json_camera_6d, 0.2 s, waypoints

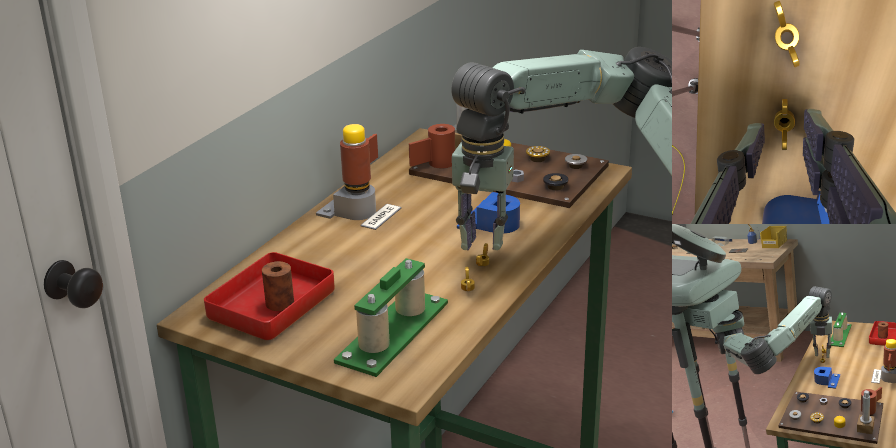R 232 18 1672, 7 88 47, -92 -12 37, 34. Base. Camera 867, -7 -88 -47
{"arm": {"position": [0.232, 0.018, 1.672], "rotation": [-0.381, 0.457, -0.804, -0.922, -0.124, 0.366], "gripper": 0.034}, "base": [0.000, 0.000, 0.000]}

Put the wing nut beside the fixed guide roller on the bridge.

{"arm": {"position": [0.233, 0.035, 1.681], "rotation": [-0.386, 0.457, -0.802, -0.920, -0.128, 0.370], "gripper": 0.034}, "base": [0.000, 0.000, 0.000]}
